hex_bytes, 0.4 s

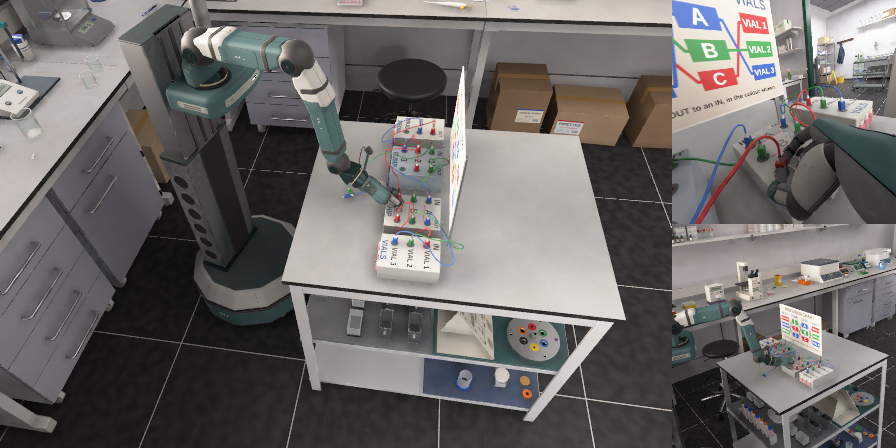R 158 1131 1062, 75 63 21, 31 -4 -95, 2, tips 19 34 106, 20 57 108, 6 45 63. Base. Camera 1173, -4 76 65, 100 5 0

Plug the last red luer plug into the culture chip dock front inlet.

82A8077D9800800800FFF800800800800800800800800800800800800
